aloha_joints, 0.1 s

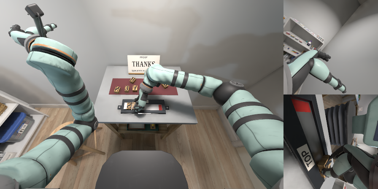R joints 75 34 -67 93 138 -86 -105, 410 39 37, 11 59 -80, -99 0 -14, 22, tips 13 16 104, 13 62 105, 6 38 53. L joints 50 8 4 134 89 112 -117, 513 334 369, 98 21 -3, 21 -98 0, 81, tips 13 10 103, 18 -89 104, 3 -89 105. Torso joints 193. Base. Head 0 45. Camera 171 0 499, 56 0 -83, 0 -100 0
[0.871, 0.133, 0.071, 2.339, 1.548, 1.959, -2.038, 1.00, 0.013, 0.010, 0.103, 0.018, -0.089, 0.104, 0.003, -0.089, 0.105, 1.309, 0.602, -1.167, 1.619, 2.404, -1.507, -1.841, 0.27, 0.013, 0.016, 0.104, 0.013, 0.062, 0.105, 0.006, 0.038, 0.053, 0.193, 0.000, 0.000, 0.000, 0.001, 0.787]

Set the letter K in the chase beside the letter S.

[0.871, 0.133, 0.072, 2.340, 1.548, 1.959, -2.039, 1.00, 0.013, 0.010, 0.103, 0.018, -0.089, 0.104, 0.003, -0.089, 0.105, 1.320, 0.574, -1.180, 1.548, 2.487, -1.557, -1.837, 0.09, 0.014, 0.034, 0.100, 0.015, 0.045, 0.101, 0.006, 0.037, 0.053, 0.193, 0.000, 0.000, 0.001, 0.003, 0.787]
